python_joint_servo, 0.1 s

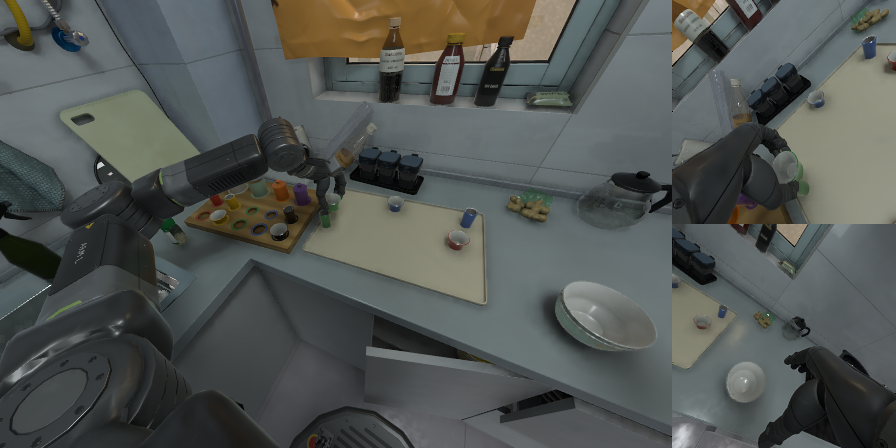R joints 113 63 -67 121 83 -98 56, 443 -255 1054, 0 0 -100, 100 0 0, 96, tips 15 -12 123, 21 106 124, 4 106 125, -13 107 122, -28 104 102. L joints 89 71 -71 113 67 -71 40, 522 322 905, 1 0 -100, -100 6 -1, 37, tips 15 -21 124, 24 -72 125, 6 -73 125, -10 -43 56, -22 -42 51. Torso joints 188. Base. Head 32 37. Camera 145 46 1273, 58 42 -70, 52 -85 -8
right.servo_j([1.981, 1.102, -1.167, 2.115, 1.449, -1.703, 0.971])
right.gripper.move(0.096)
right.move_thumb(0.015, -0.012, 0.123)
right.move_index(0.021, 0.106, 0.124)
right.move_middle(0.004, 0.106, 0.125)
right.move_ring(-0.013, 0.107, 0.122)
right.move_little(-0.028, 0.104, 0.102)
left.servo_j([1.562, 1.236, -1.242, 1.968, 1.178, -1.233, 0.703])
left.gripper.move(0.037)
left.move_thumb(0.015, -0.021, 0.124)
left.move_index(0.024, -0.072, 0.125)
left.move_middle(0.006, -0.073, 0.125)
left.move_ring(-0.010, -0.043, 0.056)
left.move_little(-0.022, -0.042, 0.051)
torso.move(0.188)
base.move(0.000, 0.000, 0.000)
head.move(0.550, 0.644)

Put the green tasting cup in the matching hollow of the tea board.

right.servo_j([1.981, 1.102, -1.167, 2.115, 1.448, -1.704, 0.971])
left.servo_j([1.545, 1.379, -1.215, 2.014, 1.199, -1.238, 0.716])
left.gripper.move(0.022)
left.move_thumb(0.016, -0.032, 0.122)
left.move_index(0.024, -0.067, 0.124)
left.move_middle(0.007, -0.067, 0.123)
